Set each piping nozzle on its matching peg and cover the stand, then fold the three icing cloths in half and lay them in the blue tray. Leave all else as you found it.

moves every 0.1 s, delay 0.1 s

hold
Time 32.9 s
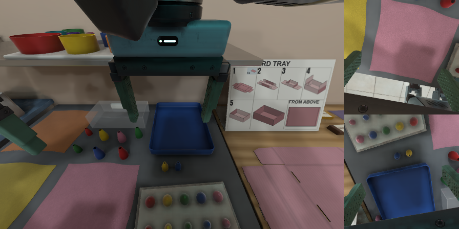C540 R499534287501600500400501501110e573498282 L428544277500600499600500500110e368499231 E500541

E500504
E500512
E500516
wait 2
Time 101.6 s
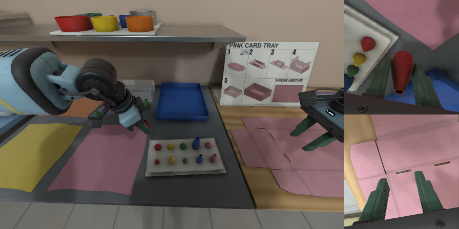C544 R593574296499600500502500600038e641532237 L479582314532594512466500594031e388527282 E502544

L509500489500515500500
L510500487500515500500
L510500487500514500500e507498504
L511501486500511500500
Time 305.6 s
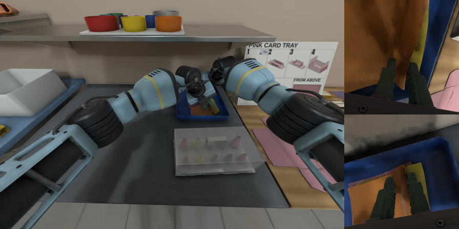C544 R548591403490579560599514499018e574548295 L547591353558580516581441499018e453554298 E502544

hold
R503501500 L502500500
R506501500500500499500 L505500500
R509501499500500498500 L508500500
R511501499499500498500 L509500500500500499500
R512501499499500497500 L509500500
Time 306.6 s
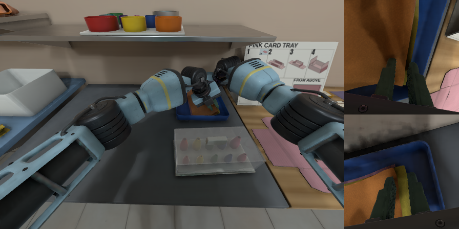C544 R555591402495581559600508498018e577548295 L553590353559579516580440499018e459553296 E502544

R503495495 L504493499
R502492494 L503491498501500498500
R502491493 L502491498
R500493494501500500500 L500493500
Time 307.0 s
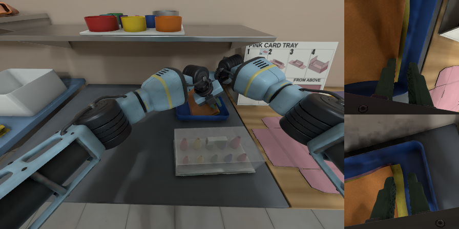C544 R556589400495580559600507498018e583547294 L555587352562577517578438498018e459552296 E502544

R500495496 L500494499500500499500
hold
L500500500
hold
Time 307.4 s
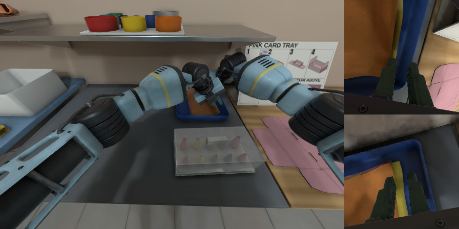C544 R557587398495580560600507498018e586547293 L555585352562576518578437498018e458552297 E502544

hold
R500499495500500500540 L497495498500499501540
R500497489500500500540 L494489496501499501540
R501495483501500500540 L489483495502499501540
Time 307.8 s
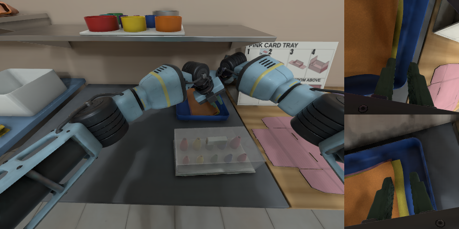C544 R557586396495580560600507498038e589546292 L553583351561577519578438499033e456551297 E502544

R500494479501500500532 L485481493502499502537
R500494476501500500500 L481483492501499503500
R500494476 L478487492501499504500
R499494478500500501500 L474490493501499505500
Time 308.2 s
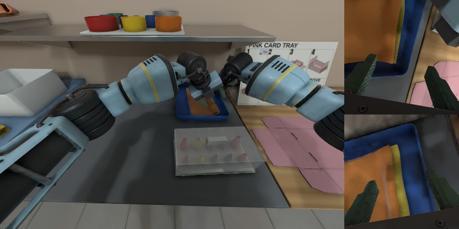C544 R557584386496579562600507498070e600546287 L545576348558579522581441498070e446547299 E502544

R498494479 L472493493501499505500
R497495480500500501500 L469495493501500505500e473490502
R497495481500500501500e513496492 L467495493501500506500
R497495482e511495493 L466495494501499506500
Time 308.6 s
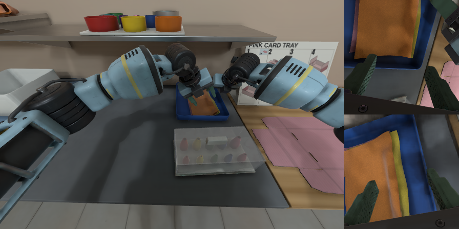C544 R556581377494578562600508498070e607545283 L532573345551583524585448498070e434543300 E502544

R497495482499500501500e510497493 L466496494501499505500
R497496482499500502500e510498493 L466498493501500505500
R498495482 L466497493501500506500
R500495481499500500500 L467497493500500506500
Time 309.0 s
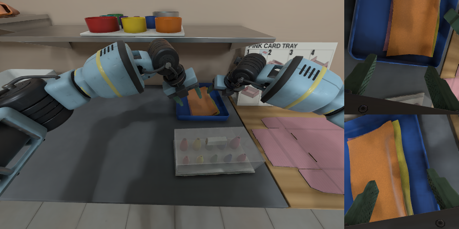C544 R554580369493578562599510498070e612544280 L516572342544586527589455498070e422540299 E502544

R500494482498500500500 L468496493499500506500
R500493483497500500500 L468496493499500507500
R500493483497499500500 L468497493499500507500
R501493482497499500500 L468498493499500506500
